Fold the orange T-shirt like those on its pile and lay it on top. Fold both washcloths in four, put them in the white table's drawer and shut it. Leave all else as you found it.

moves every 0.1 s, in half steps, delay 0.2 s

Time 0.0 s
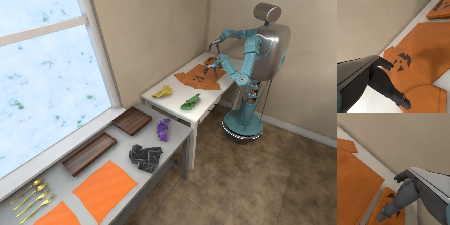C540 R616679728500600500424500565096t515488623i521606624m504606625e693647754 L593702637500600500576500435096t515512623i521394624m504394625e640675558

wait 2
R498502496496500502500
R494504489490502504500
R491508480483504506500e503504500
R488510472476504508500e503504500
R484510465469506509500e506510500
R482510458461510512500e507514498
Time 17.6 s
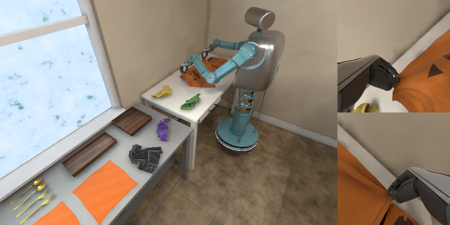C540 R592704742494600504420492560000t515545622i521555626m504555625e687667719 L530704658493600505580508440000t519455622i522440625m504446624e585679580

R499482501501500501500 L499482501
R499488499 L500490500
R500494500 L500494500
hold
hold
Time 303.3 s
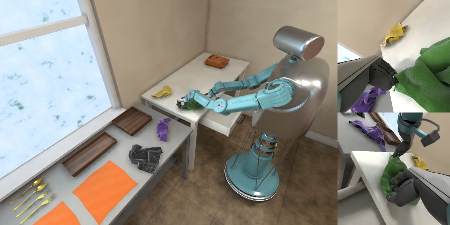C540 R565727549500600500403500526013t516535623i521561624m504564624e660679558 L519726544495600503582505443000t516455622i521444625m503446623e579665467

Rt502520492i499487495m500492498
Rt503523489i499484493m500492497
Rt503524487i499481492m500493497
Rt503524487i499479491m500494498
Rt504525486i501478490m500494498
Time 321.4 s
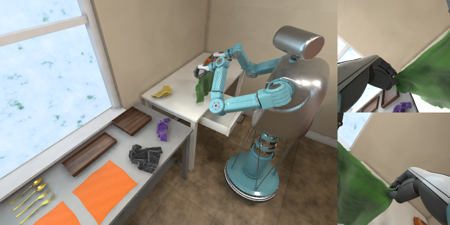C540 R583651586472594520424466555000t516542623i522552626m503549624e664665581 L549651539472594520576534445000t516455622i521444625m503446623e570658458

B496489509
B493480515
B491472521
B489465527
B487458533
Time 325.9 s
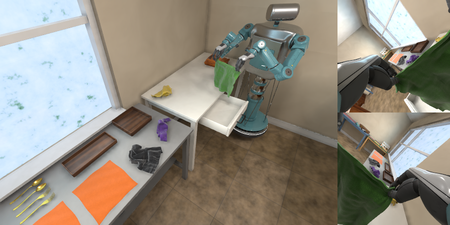C540 R594651609471594481422466448000t516543623i522553626m503549623e627665682 L626651561472594481578534552000t516454622i521444625m504447623e709658551

hold
R500500503
hold
hold
hold
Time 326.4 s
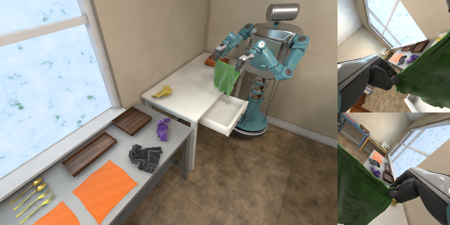C540 R594651609471594481422466448000t516543623i522553626m503549623e627665682 L626651560472594481578534552000t516454622i521444625m504447623e709658552

hold
hold
R500500500 L500500500
hold
hold
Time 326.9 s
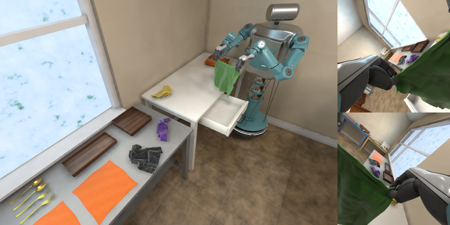C540 R594651609471594481422466448000t516543623i522553626m503549623e627665683 L626651560472594481578534552000t516454622i521444625m504447623e709658552

hold
hold
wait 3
R492500500 L496500502
R480500500500498500500 L487500505500498500500
R466500501499494501500 L476500508499494501500
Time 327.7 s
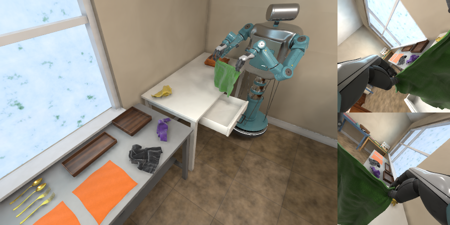C540 R594651609471594481422466448000t516543623i522553626m503549623e627665683 L626651560472594481578534552000t516454622i521444625m504447623e709658552

R453502500499492501500 L466500512499492501500
R441502499499492501500 L459502517499492501500e469480515
R431502500499490501500 L452502518499492501500e468470514
R424502499499488501500 L447502518500490503500e462472522
R418502499497488503500 L444500521499488504500e458476535
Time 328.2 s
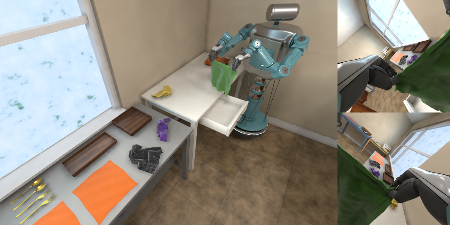C540 R584651608472594479424465445000t516543623i522553626m503549623e625664685 L619651563472594479575535556000t516454622i521444625m504447623e703656555

R415502499497488503500 L443502523497488503500
R417502501497488503500 L443502523499488501500
R421502499497488503500 L445502523499490501500
R426500499497490503500 L448502520497490503500e467468538
R435500499497490503500 L457502517499492504500e472462526
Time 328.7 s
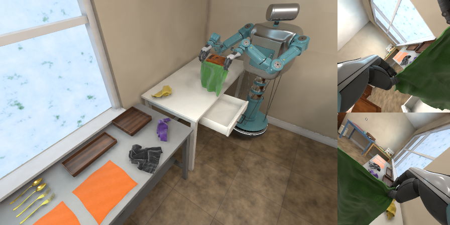C540 R563652608473593475431464437000t516543623i522553626m503549623e621658687 L604652568473593475568537563000t516454622i521444625m504447623e692649565

R446502498499492504500 L462500514500492503500e478462520
R462502500499494504500 L475500509m501508496e482470516
R475500501 L483500506e490482510
R487498502 L492500503499498501500e496490504
R497500500500500500500
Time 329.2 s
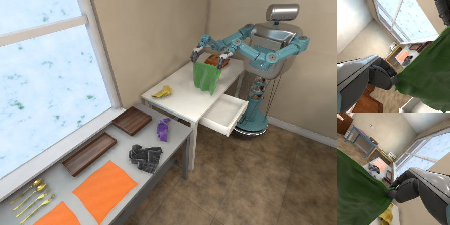C540 R547652608474592472437461433000t516543623i522553626m503549623e617650685 L593652572474592472563539567000t516454622i521444625m504447623e685640573

hold
hold
hold
R499500501
hold
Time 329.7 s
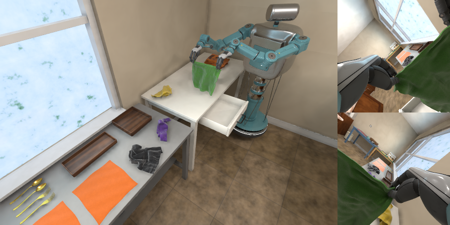C540 R546652607474592471437461432000t516543623i522553626m503549623e617650685 L592652573474592471562539568000t517454622i521444625m504447623e684638573

hold
hold
hold
hold
R500500500
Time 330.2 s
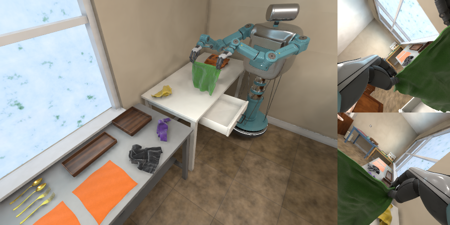C540 R546652608474592471437461432000t516543623i522553626m503549623e617650685 L592652573474592471562539568000t517454622i521444625m504447623e684639573

hold
hold
hold
hold
hold
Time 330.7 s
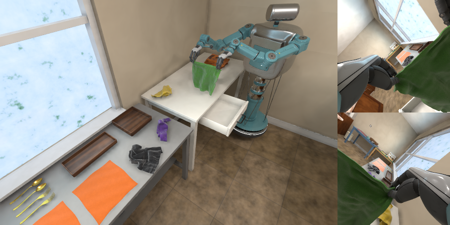C540 R546652608474592471437461433000t516543623i522553626m503549623e617650685 L592652573474592471562539568000t517454622i521444625m504447623e684639573

hold
hold
hold
hold
hold
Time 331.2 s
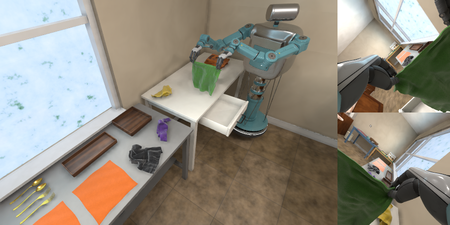C540 R546652608474592471437461432000t516543623i522553626m503549623e617650685 L592652573474592471562539568000t517454622i521444625m504447623e684639573

hold
hold
hold
hold
R502508504 L503508503
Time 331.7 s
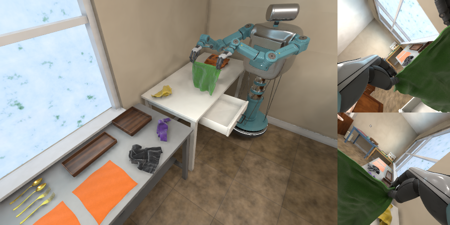C540 R546652607474592471437461432000t516543623i522553626m503549623e617650685 L592652573474592471562539568000t517454622i521444625m504447623e684639573

R503518508 L506518508e507504493
R506530514499502501500 L509528514500502503500e508506486
R510536518497502503500 L512536517e510508484
R513542521 L515544519499502501500e510510487
R515542522499502501500 L515542522e508506488
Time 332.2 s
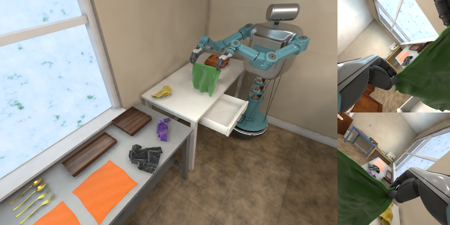C540 R547657610473592471437460433000t516543623i522553626m503549623e618653687 L593657575472592471563540567000t517454622i521444625m504447623e685639572

R516542524 L516540524500502500500e507504490
R519540526500502500500 L519538524e506512494
R521536531 L522536529501502499500e507520498
R523536533 L525538535e509526503
R526536536500502500500 L528536538500502500500e507526504
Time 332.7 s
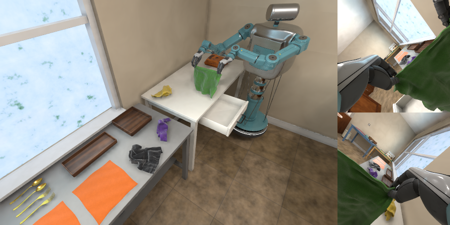C540 R551668616471591471436459435000t516543623i522553626m503549623e622663695 L598668581471591471563541566000t516454622i521444625m504447623e687642569

R531538540 L531536540
R531538543 L531536540500502500500
R532538544500502500500 L531536543e504514507
R532538544 L534538543500502500500e500504506
R532538544501502499500 L535536544e500510508
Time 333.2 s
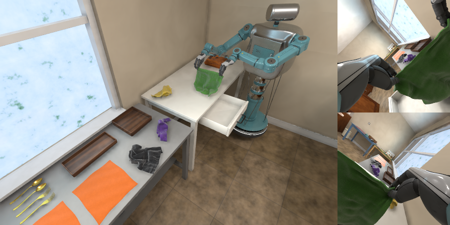C540 R559678626471591471435459436000t516543623i522553626m503549623e628671707 L605678592471591471565541564000t516454622i521444625m504447623e689649571

R534538543501502499500 L534536543501502499500
R531536543 L532536542
R531536540500502500500 L531536540500502500500
R529536539 L529536539
R528536538 L528536538500502500500
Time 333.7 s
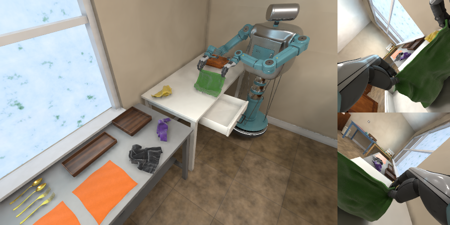C540 R568687638470591472434459437000t516543623i522553626m503549623e638677720 L614687603470591472566541563000t516454622i521444625m504447623e689653574

R526538539501502499500 L529536536
R528538540 L529538536501502499500
R529540539501502499500 L531540540e516540526
R529542542501502499500 L531540540501502499500e525552535
R529542542503502497500 L531542540503502497500e531556537
